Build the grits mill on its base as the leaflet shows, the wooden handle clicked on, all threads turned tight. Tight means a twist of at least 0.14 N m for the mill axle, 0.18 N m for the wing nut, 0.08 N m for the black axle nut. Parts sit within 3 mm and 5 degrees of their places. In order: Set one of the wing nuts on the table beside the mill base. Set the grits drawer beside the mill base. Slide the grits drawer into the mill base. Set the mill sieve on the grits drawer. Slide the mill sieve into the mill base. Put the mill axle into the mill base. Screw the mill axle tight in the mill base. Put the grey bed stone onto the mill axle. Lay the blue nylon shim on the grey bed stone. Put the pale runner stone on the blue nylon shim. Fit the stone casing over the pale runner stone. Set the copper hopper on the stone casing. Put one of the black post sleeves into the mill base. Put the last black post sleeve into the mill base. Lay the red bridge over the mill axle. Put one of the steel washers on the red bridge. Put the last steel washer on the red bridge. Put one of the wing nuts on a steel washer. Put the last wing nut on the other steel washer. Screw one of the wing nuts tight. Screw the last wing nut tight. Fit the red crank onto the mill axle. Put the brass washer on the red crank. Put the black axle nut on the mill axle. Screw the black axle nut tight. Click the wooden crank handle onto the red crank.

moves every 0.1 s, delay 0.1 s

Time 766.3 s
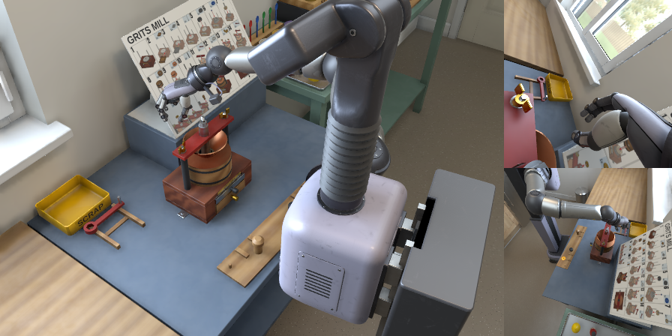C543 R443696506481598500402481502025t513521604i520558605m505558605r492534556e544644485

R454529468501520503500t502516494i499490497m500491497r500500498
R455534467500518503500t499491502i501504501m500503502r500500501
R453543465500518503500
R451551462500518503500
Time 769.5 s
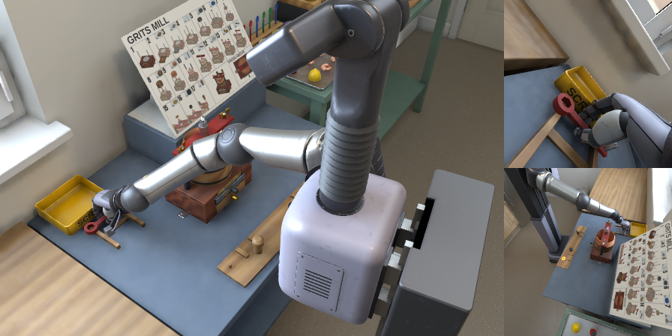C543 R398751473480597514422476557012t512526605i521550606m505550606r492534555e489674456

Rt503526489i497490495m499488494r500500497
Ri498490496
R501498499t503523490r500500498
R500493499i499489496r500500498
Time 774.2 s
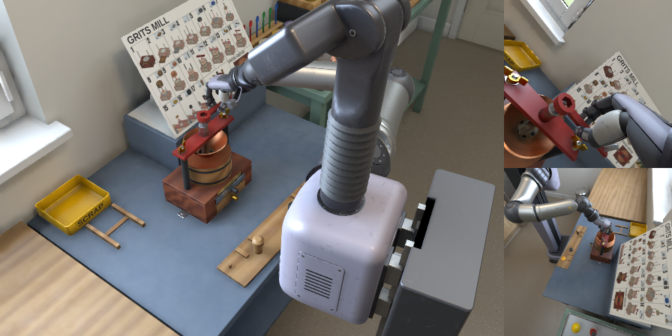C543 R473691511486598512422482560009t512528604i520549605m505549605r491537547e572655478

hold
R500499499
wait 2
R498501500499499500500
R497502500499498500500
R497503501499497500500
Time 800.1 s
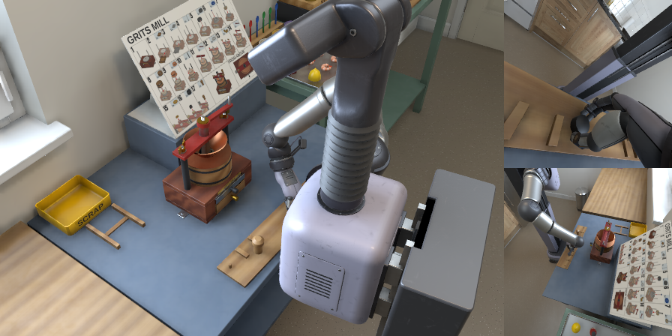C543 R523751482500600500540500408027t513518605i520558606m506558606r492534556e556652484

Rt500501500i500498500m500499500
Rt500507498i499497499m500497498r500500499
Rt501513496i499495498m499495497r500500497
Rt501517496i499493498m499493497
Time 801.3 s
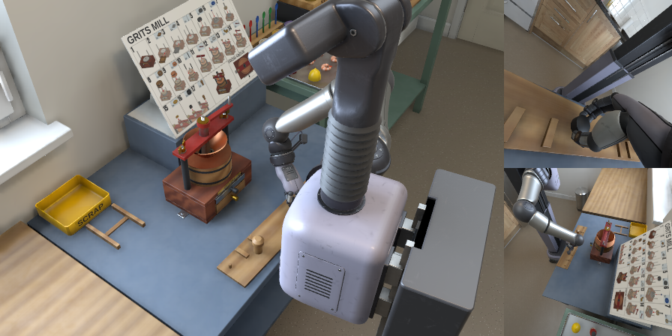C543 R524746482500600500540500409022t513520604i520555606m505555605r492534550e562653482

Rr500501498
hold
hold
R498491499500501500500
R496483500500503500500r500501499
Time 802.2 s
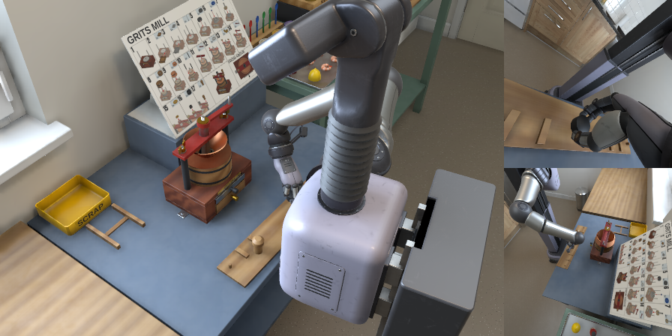C543 R521740482500600500534500406022t513520604i520555606m505555605r492536547e566654481

R461456511500536500500
R456450513500541500500
R451445514499545500500
R448441515499548500500
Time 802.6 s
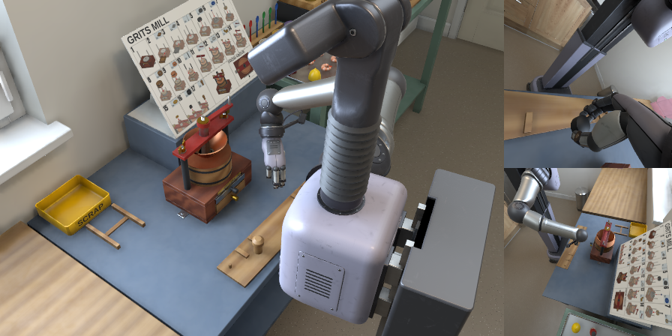C543 R511727486501600500500500400022t513520604i520555606m505555605r492536547e568654480

R447440516499550500500
R446438516499550500500
R447438517499550500500
R448438518499549500500
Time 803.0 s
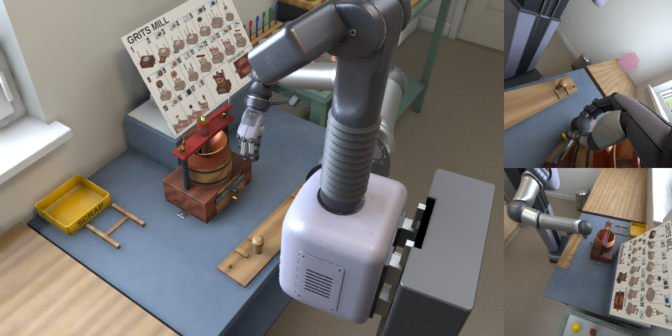C543 R494709491501600499450500414022t513520604i520555606m505555605r492536547e567653480

R451442518499546500500
R454447518499542501500
R458457516499537501500
R461468515499532501500
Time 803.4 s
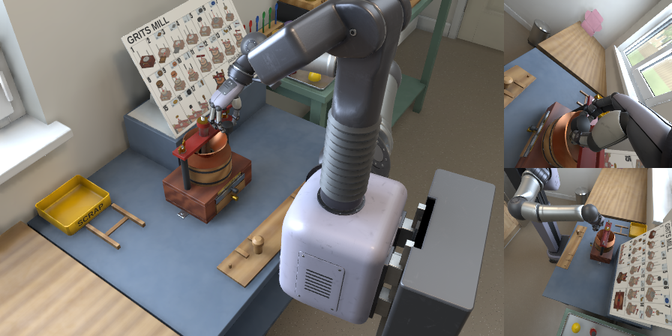C543 R479691497501600498414500449022t513520604i520555606m505555605r492536547e564648482

R467481512499526501500
R474491509500520501500
R483502506500513501500
R490509503500508501500
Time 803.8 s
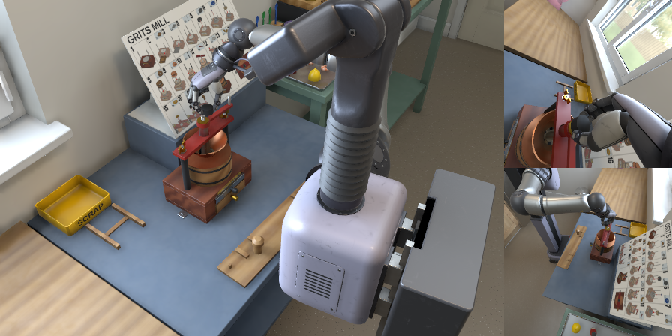C543 R467683502500600497403499478022t513520604i520555606m505555605r492536547e558643483

R495510501
hold
R499503499
hold
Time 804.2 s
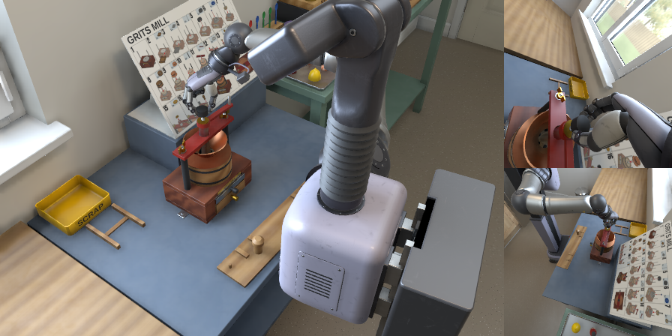C543 R465685503499600496401498485022t513520604i520555606m505555605r492536547e557642483

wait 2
R500500499
R500501498
hold
Rt500514497i498491498m501493498
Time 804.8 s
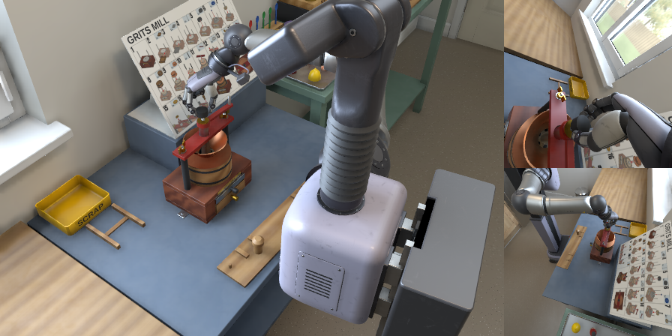C543 R465686503499600496401498484022t513520604i520555606m505555605r492536547e557642483

hold
hold
R500499499
hold
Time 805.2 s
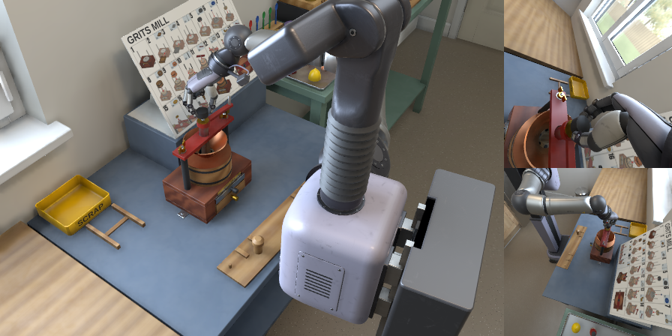C543 R465686502499600496401498484022t512520604i519555606m506555605r492536547e557643483

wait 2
R500501499
R500503499
R500506499
R500507499
R500507499
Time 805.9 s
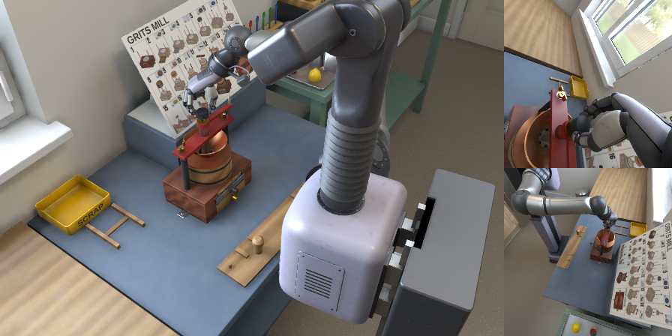C543 R465687503499600497401498484022t512520605i519555606m506555605r492536547e557643483

hold
Rt502515496i499492497
hold
hold
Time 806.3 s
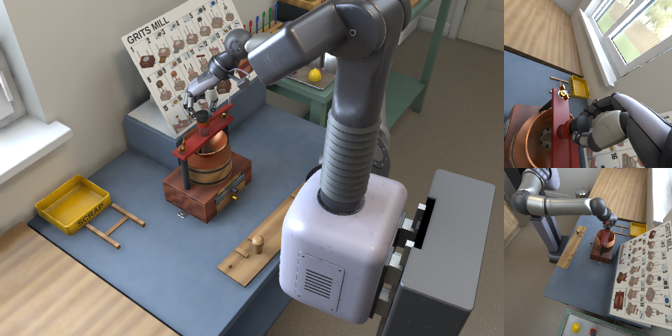C543 R465689503499600497401498484022t512520604i520555605m506555605r492536547e557643483

Rt501508499i499496499m500497499
Rt499500500i500500501m500499500
Rt500498500i500501500m500501500
Rt500497500i500502500m500503500
Rt500497500i500504500m500504500
Rt500493500i499510500m500509500r500499502
Rt500496500i500508500r500499504
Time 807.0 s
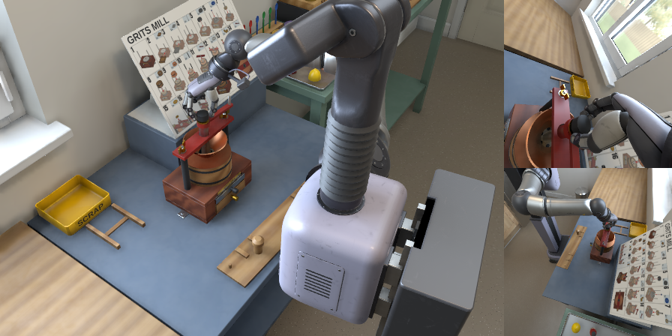C543 R465689503499600496401498484030t512516605i520558606m506559606r492536547e557643483

Rt501498500m499505500r500499504
Rt501501500r500499505
Ri500500499r500499504
R503499499501500503500r500499504
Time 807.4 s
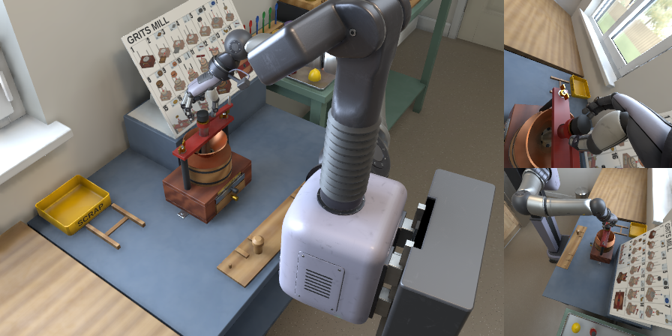C543 R465689503499600496401498484039t512513605i520565606m505565606r492534552e557643483

R510500500501500510500
R513500503501500513500
R511500508501499511500
R507499513501498506500
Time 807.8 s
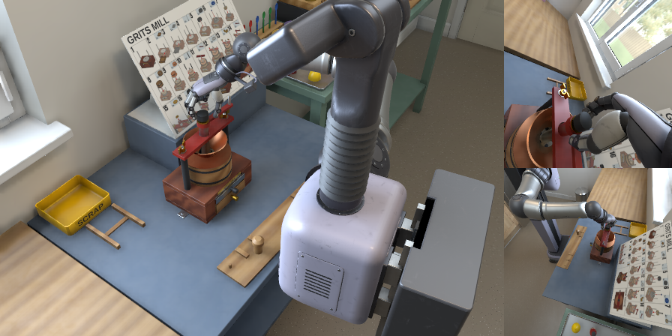C543 R467689503490599497402489484039t513514605i520566605m505565606r492534555e562647482

R507499518501497502500i500497500m500499499
R512499517500497500500
R520499512500497500500i500493500
R523499501500497500500i500491500
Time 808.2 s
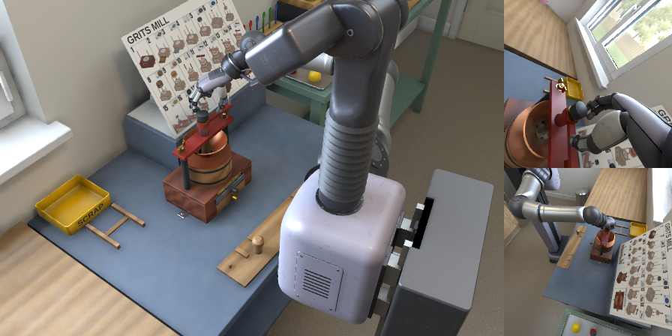C543 R469689508487599498403486482041t513514605i520571605m505565605r492534555e563648482

R523499490500497500500i500489500
R518499480500496499500i501490500
R511499475
R503500475500497499500i501501500
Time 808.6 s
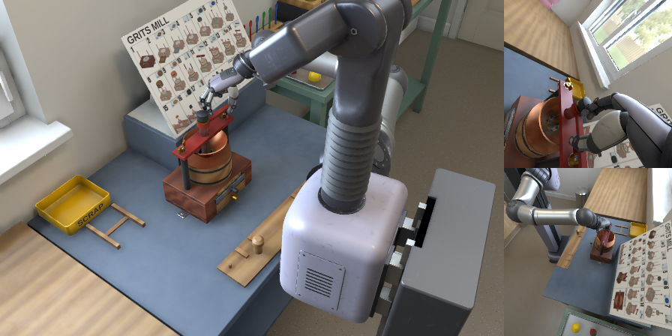C543 R476689506486599497403486479036t513514605i519560605m505564605r492534555e568653480

R495501476500497499500i500504500
R487502479500496499500i500505500m501504502
R479502485500496499500m502507502
R476503496500496499500m501509503
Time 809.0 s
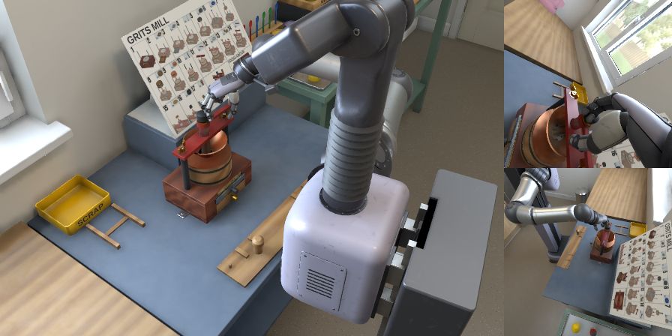C543 R475689500486599497404486476034t513514605i520563605m505558603r492534555e570655479

R477503508m501511503
R482502516500497500500m500509502
R488501519500498500500m499504500
R493500519500497500500m498500500
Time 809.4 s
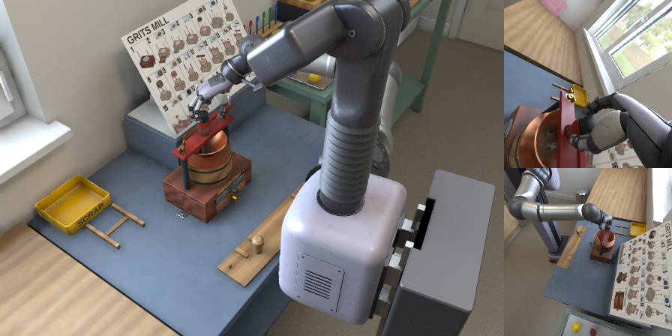C543 R469690501487599496405486472041t513514605i520564605m507570607r492534555e564649482

R496499519m498497499
R502499520500497500500m499495499
R510500519i499496500
R518500513500497500500i499494500
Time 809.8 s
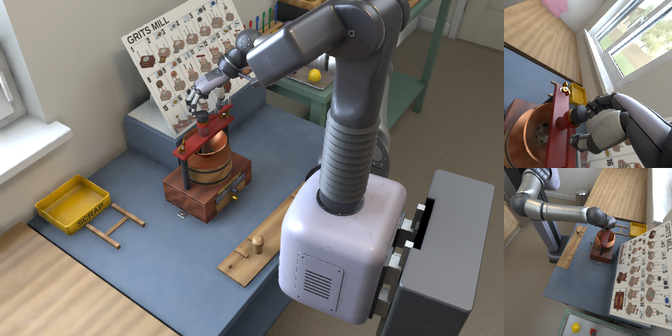C543 R467690507487599496406486470042t513514605i520570606m505567606r492534555e559645483

R523500504i499492499
R524499493500497500500i500490499
R521499483500496500500i501491499
R514499476
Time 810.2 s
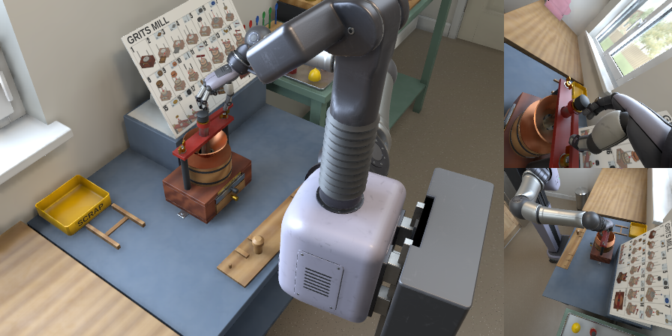C543 R474690510487599495406486468037t513514605i518562605m505565605r492534555e562648482

R506499475500497499500i502499500
R498501475500497499500i501503500
R489502476500496499500i501504501
R482502483500496499500m502507502
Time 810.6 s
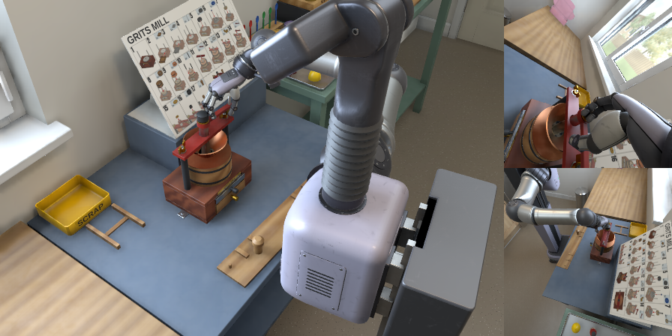C543 R477689503486599495408486465034t513514605i520561605m505559604r492534555e567652480

R476503494500496499500m501509503
R476503505500497499500i500501500m501511503
R480502513500497499500m500509502
R486501518m499504500
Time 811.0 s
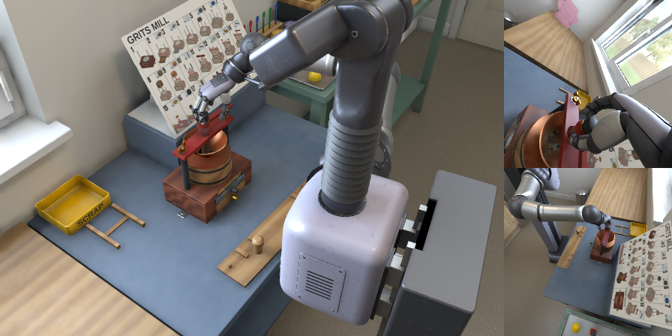C543 R470690500487599495409486461040t513514605i520564606m507568606r492534555e563648482

R491500517m498500500
R495499517m499497499
R500499520m499495499
R507499520i498495500
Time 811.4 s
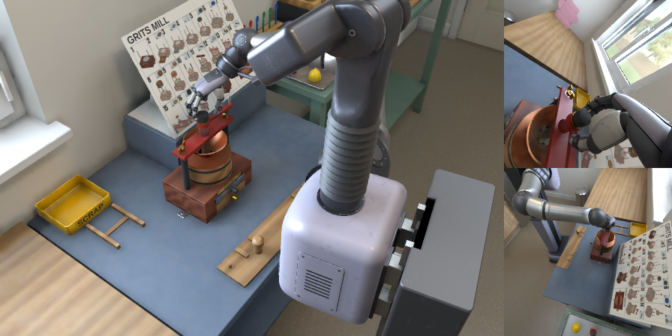C543 R467690506488599494410487459042t513514605i521569606m505568606r492534555e557644483

R517500516i498493499
R523499505i499491499
R525499494i500490499
R522499483i501492499
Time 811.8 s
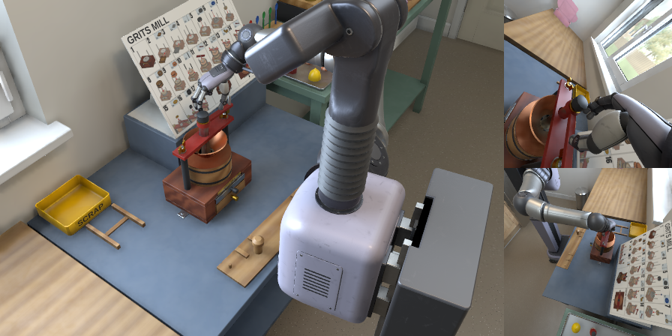C543 R471690511487599495409486460039t513514605i518566605m505565605r492534555e557644484

R516499476
R508499475i501500500
R500501474i501504501
R491502476
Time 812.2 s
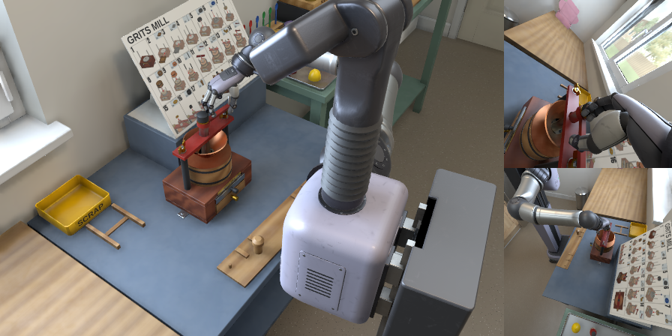C543 R476689505487599495409486460034t513514605i519560604m504560604r492534555e565649482

R481502481i500504501m502507502
R477503491i500502500m501510502
R476503503m501512503
R479503512m500510502
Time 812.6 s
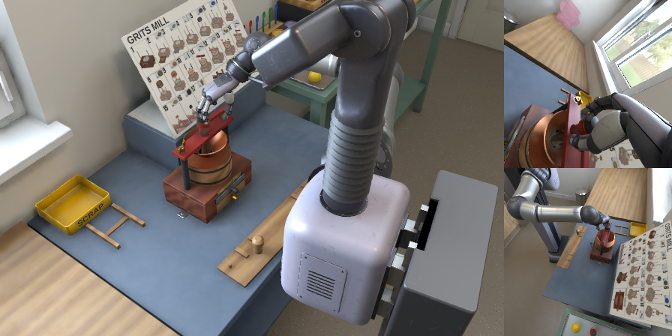C543 R472690499487599494410486459037t513514605i520564605m507563605r492534555e564649482

R485501517
R490500518m498500500
R495499518m499497499e486494503
R500499519m499495499e490498502
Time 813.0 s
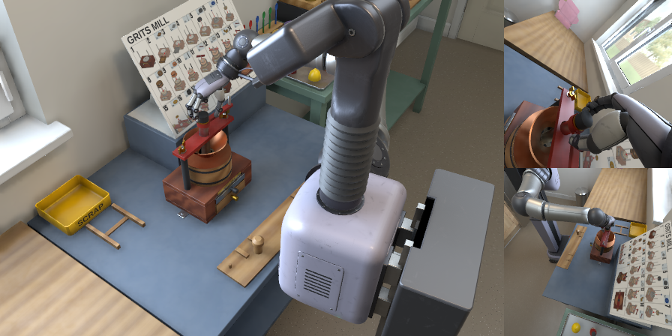C543 R467690504488599494410487459042t513514605i521568605m506570606r492534555e558644483

R508499520i499496500
R516499515i499493500m500497500
R524499507i499491500
R526499495i500489499
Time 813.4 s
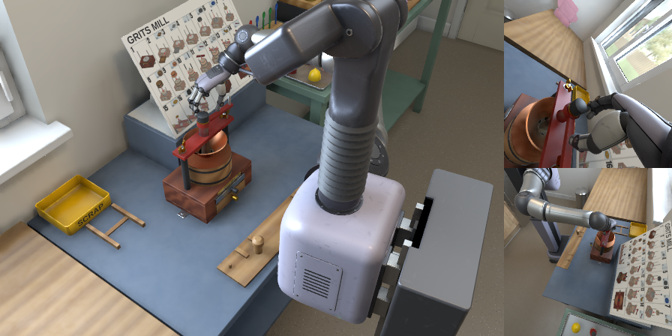C543 R469690511488599494409486460042t513514605i519571606m505565605r492534555e556644484

R525499484i501490499
R518499475
R510499473i501500500
R500501473i501504501
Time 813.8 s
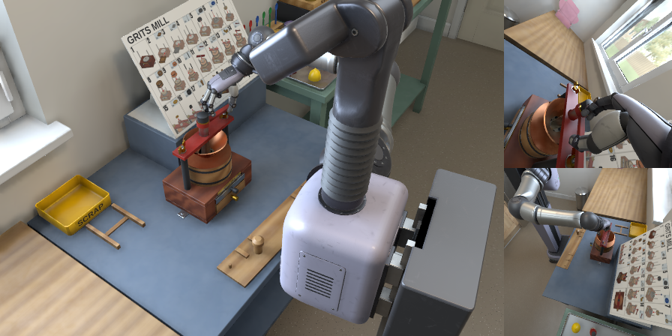C543 R476690507487599495409486460035t513514605i519560605m505562605r492534555e563648482

R490502474
R481502481i500504500m501505501
R475502492i500502500m500507501
R474501504m500507501
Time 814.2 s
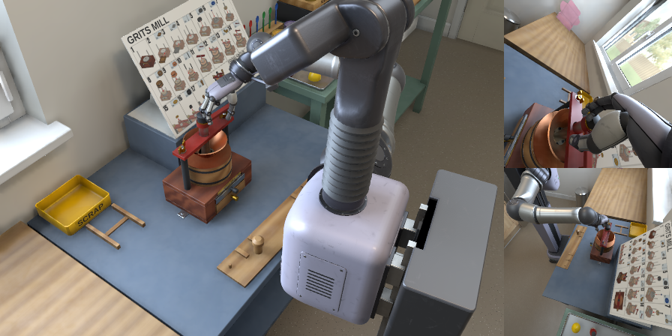C543 R474690500487599495410486460037t513514605i520564605m506562605r492534555e566651481

R479500512m499505501
R485499514
Rm498500500
Rm499498500
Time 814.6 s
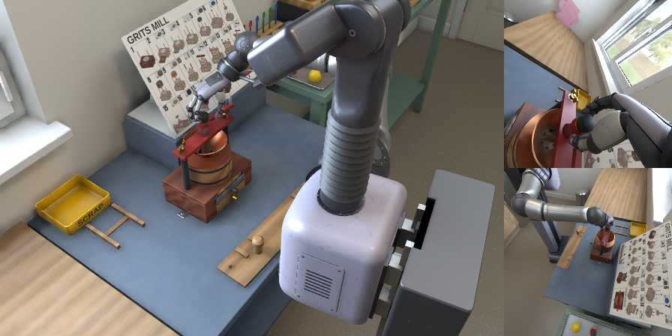C543 R468691503488599494410487459040t513514605i520565605m505569606r492534555e559646483

R499499500m500497500
hold
Rm500498499
R499499499501500498500i500499500m500498499
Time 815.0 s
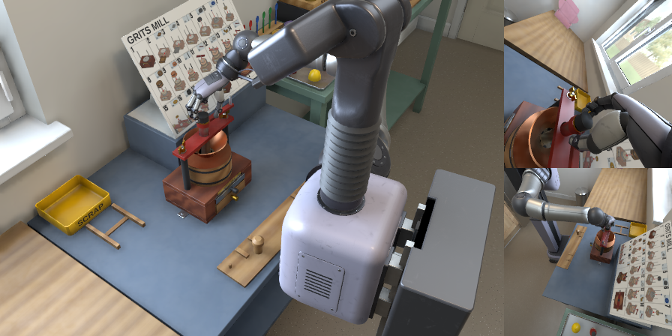C543 R467691503488599494410487460039t513514605i520565606m505566606r492534555e558645483

R493497496507500484500m500498499
R488496494513500472500t500504500m500499500
R487496494513501472500t500505500
Rt500505500
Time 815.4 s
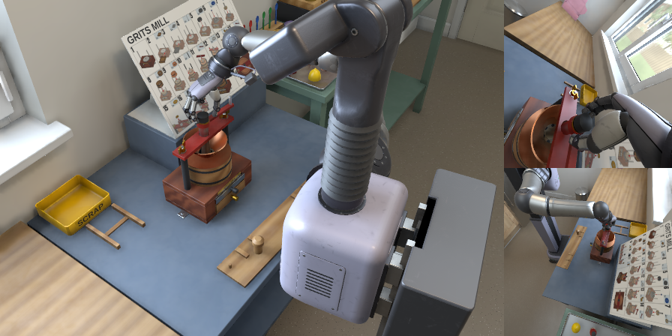C543 R466690503505600502409505459037t513515605i520565606m505565605r492534555e553641484

R497498498504501492500t500505500
Rt500501500i500499500m500499500
Rt500508498i499495499m500496499r500500499
Rt501516495i499491498m500491497r500500498
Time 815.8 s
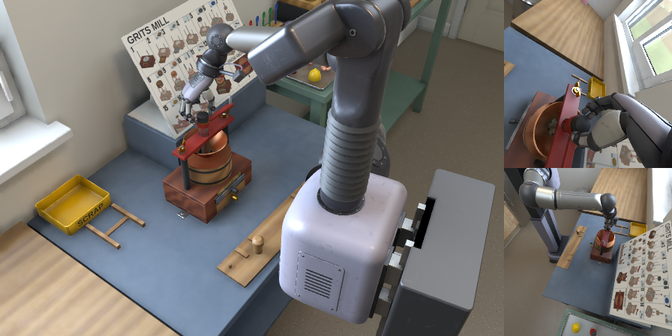C543 R465690503516599507410517460033t513519605i520564606m505565605r492534555e547636484

Rt502526491i499486497m500486496r500500497
Rt502525491i499488498
Rt502525490i499488497m500490497r500500498
Rt502526490r500500498
Rr500500498
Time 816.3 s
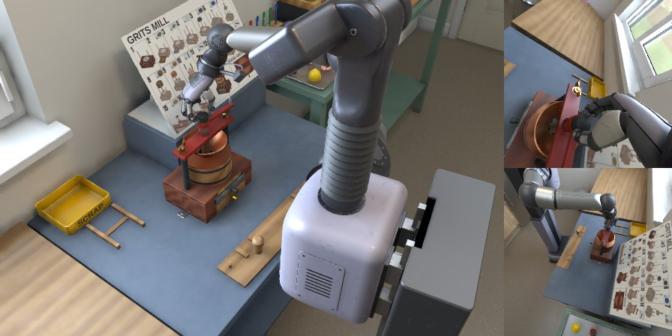C543 R465690503516598507410517460023t513523604i520558605m505558604r492534552e547636484

R498499498500501500500r500500498
R498499498500510500500r500500498
R498499498500521500500
R498498499500536500500r500501498
R498498500500547501500e516504499
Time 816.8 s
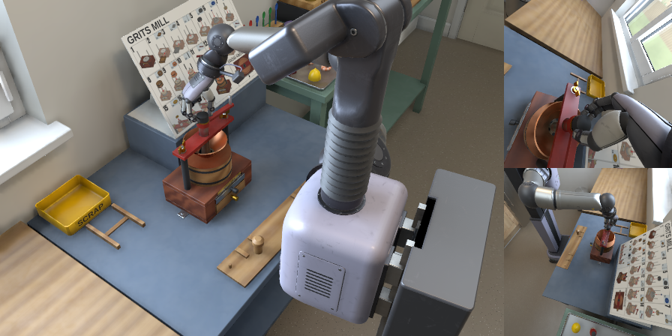C543 R465690502517598506407518468023t512523604i520557605m505558604r492534549e548636484

R497498500500550501500
R497498501500546501500t507526490m499489497r500501499
R497498501500533501500
Rt510526490
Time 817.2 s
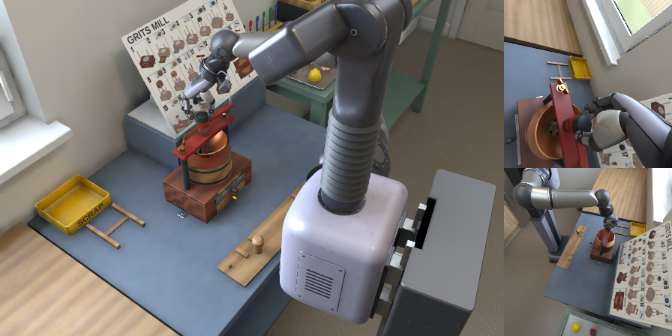C543 R465690502518598497403518515022t508523604i521557604m506559604r492535548e552637484

Rt512526490m499488496r499501499
hold
Rt512527489m500491496
hold
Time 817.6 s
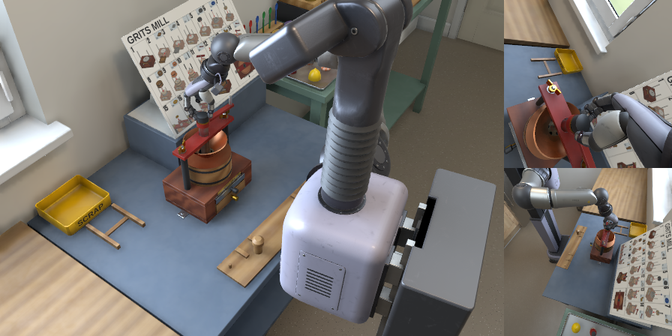C543 R465690503517598494406518530021t509523604i521557604m505557604r491536547e553637483

R498499498501504500500
R498499498501510500500t512527489i497489497m500492497
R498499498501519500500
R498499498500528500500
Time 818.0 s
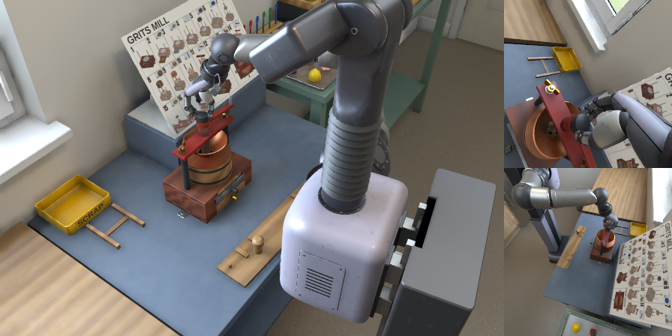C543 R466690503516598494408517535021t509523604i520557605m505557604r491536546e553637483

R498499498500533500500t513527489
R497499498500533500500
R497499498500527500500t517527489
R498499498500518500500
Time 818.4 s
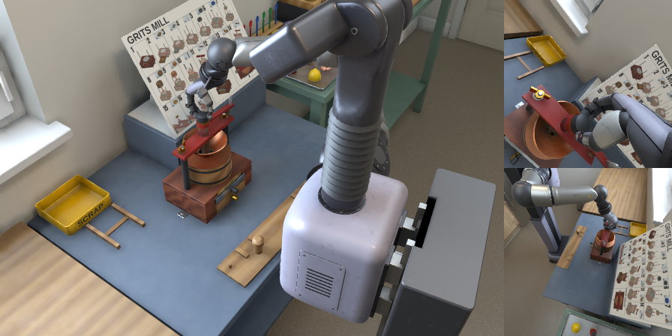C543 R466690503514598489424518562022t508523604i520557605m505557604r491536546e552635483

R498499499
hold
Rt499524490i498487496m499486495
Rt490514494i499490497m500488496
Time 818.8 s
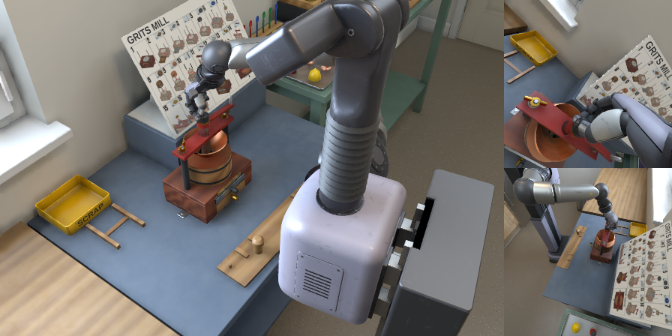C543 R464690502512598488431518571000t527542597i519552603m505555603r491536546e550633483

R503498499t490503500i500491498
R504493498t491502501m500491497
R504488498t492503500i500491497m499490497
R504483497t492504499i499489496m499489496
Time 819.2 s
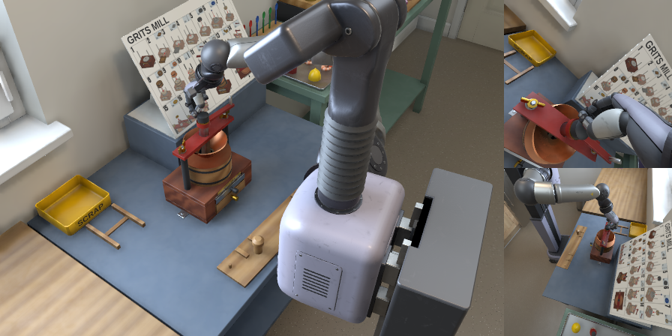C543 R464690503513598487432518571000t525548596i519551604m505552604r491536546e550633483

R504481497t492505498i499488496
R503485496t493507497m500489495
Rt494504499i499489497m500489495
Rt494499501i499491497m500490495r500500501
